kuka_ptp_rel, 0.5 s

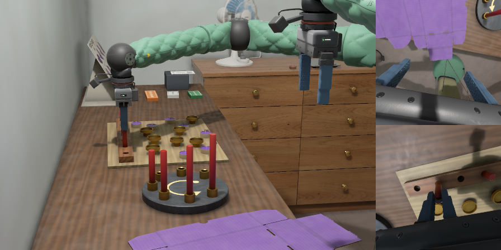R joints 93 41 -95 82 -88 87 -143, 916 -268 99, 0 0 -100, 7 -100 0, 14. L joints 109 67 -82 133 113 -103 68, 518 293 324, 0 0 -100, 0 -100 0, 110. Torso joints 574. Base. Camera 843 1270 548, -8 -96 -28, -100 8 0

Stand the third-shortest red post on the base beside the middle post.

R: PTP_REL {A1 2.64, A2 -1.76, A3 0.67, A4 3.35, A5 1.71, A6 2.33, A7 5.06}
R: GRIP(7.5)
L: PTP_REL {A1 -0.10, A2 0.03, A3 -0.06, A4 0.03, A5 -0.12, A6 0.08, A7 -0.03}
SET_torso({t1 1.2})
